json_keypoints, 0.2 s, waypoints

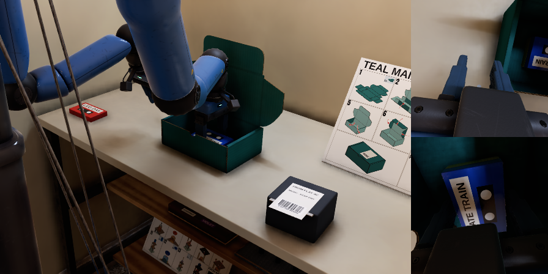R 522 3 35, 0 0 -100, 100 1 0, 78. L 479 170 117, 43 0 -90, 0 -100 0, 36. Base. Camera -430 -801 680, 67 58 -46, 66 -75 2
{"right": {"points": [522.4, 2.8, 155.0, 473.0, 2.8, 35.1, 571.2, 3.3, 34.9]}, "left": {"points": [427.9, 170.3, 225.2, 479.2, 142.2, 116.7, 479.0, 198.6, 116.6]}, "base": [0.0, 0.0, 0.000]}

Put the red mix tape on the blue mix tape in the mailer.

{"right": {"points": [522.4, 2.7, 162.9, 470.5, 2.8, 43.0, 573.7, 3.3, 42.8]}, "left": {"points": [427.8, 170.3, 225.3, 479.1, 142.2, 116.8, 478.9, 198.6, 116.7]}}
